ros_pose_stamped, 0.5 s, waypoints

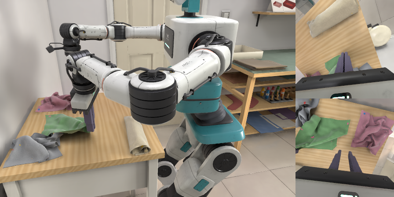R 529 -63 900, 0 4 -100, 22 -98 -4, 30. L 439 171 861, 3 -24 -97, 17 96 -23, 2. Base. Camera 292 841 1270, -7 -91 -41, -100 8 0
right_pose: {position: {x: 0.5289, y: -0.0627, z: 0.9002}, orientation: {x: -0.994, y: -0.108, z: -0.001, w: 0.019}}
right_gripper: {position: 0.0299}
left_pose: {position: {x: 0.4392, y: 0.1714, z: 0.8610}, orientation: {x: 0.083, y: 0.989, z: -0.119, w: 0.026}}
left_gripper: {position: 0.0021}
base: {forward: 0.0000, left: 0.0000, turn_left: 0.000}

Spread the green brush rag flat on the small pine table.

right_pose: {position: {x: 0.4899, y: 0.0115, z: 0.8592}, orientation: {x: -0.989, y: -0.147, z: -0.001, w: 0.004}}
right_gripper: {position: 0.0280}
left_pose: {position: {x: 0.4397, y: 0.1725, z: 0.8616}, orientation: {x: 0.066, y: 0.985, z: -0.154, w: 0.032}}
left_gripper: {position: 0.0000}
base: {forward: -0.0003, left: 0.0000, turn_left: 0.000}
